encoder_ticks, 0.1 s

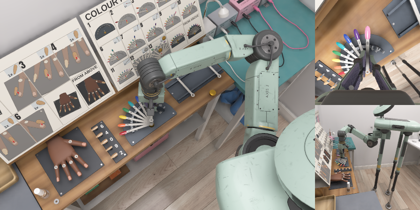R joints 25 108 -77 121 -68 92 -66, 531 248 67, 0 0 -100, -27 -96 0, 7. Torso joints 555. Base. Camera 109 338 1048, 40 -10 -91, -24 -97 1
2333,3273,1172,3424,1270,3090,1299,7,555,0,0,2048

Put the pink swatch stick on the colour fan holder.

2333,3272,1167,3426,1266,3086,1305,0,555,0,0,2048
